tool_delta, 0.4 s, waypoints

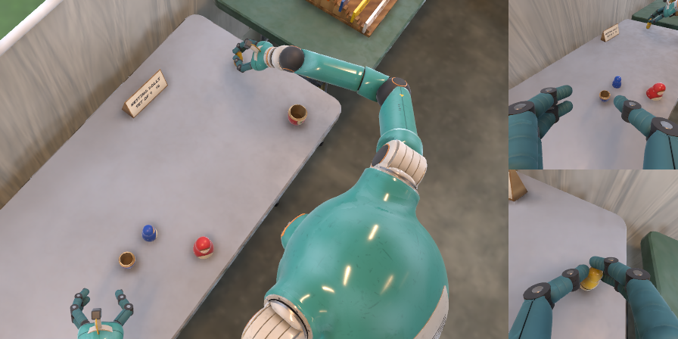R 47 1443 1029, -62 62 48, 34 -34 88, 6, tips 0 -14 144, 12 3 145, -12 17 146. L -251 1256 238, -16 55 82, 99 11 11, 54, tips 0 36 145, 12 -35 146, -12 -35 146. Base. Camera 2245, 6 91 40, 100 -7 0

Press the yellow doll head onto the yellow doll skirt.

R489495509500499500494t500512496i500498499m500483493 L501501501500500500501t500500500i500500500m500500500 B500500500
